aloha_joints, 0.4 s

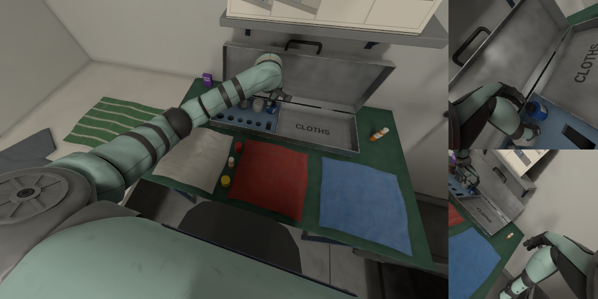R joints -48 78 84 126 127 -96 47, 298 -459 323, 0 0 -100, 100 0 0, 81, tips 13 -10 103, 18 89 104, 3 90 105. L joints 65 15 -39 76 55 -92 63, 606 -15 101, 0 -1 -100, -95 30 0, 46, tips 13 -10 104, 18 -69 105, 3 -69 105. Torso joints 236. Base. Head 17 54. Camera 129 18 541, 44 17 -88, 29 -96 -4
[1.131, 0.264, -0.688, 1.327, 0.956, -1.600, 1.102, 0.57, 0.013, -0.010, 0.104, 0.018, -0.069, 0.105, 0.003, -0.069, 0.105, -0.829, 1.361, 1.461, 2.205, 2.220, -1.676, 0.815, 1.00, 0.013, -0.010, 0.103, 0.018, 0.089, 0.104, 0.003, 0.090, 0.105, 0.236, 0.000, 0.000, 0.000, 0.298, 0.950]

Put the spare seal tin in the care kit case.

[0.945, 0.385, -0.699, 1.749, 1.025, -1.839, 1.311, 0.55, 0.013, -0.011, 0.104, 0.018, -0.068, 0.105, 0.003, -0.068, 0.105, -0.828, 1.361, 1.456, 2.204, 2.216, -1.673, 0.813, 1.00, 0.013, -0.010, 0.103, 0.018, 0.089, 0.104, 0.003, 0.090, 0.105, 0.236, 0.000, 0.000, -0.001, 0.297, 0.950]
